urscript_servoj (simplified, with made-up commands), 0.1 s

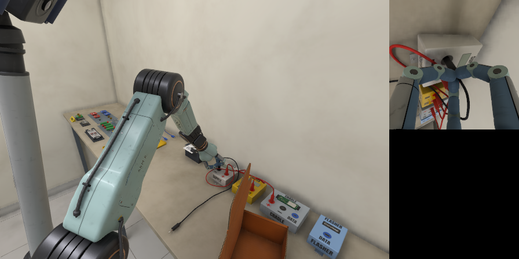R joints -28 35 96 -67 34 99, 581 197 72, 55 -23 -81, 78 -22 59, 1, tips 0 -5 131, 9 5 134, -9 4 134. Torso joints 242. Base. Camera -26 -288 629, 61 67 -43, 74 -67 1
servoj([-0.4958, 0.6161, 1.6677, -1.1698, 0.5997, 1.7360])
rq_move(253)
set_thumb([0.000, -0.005, 0.131])
set_index([0.009, 0.005, 0.134])
set_middle([-0.009, 0.004, 0.134])
set_torso([0.242])
set_base([0.000, 0.000, 0.0000])

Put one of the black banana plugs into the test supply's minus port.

servoj([-0.4947, 0.6137, 1.6662, -1.1624, 0.6016, 1.7267])
rq_move(255)
set_thumb([0.000, -0.001, 0.127])
set_index([-0.003, -0.002, 0.124])
set_middle([0.004, -0.003, 0.124])
set_base([0.000, 0.000, -0.0001])
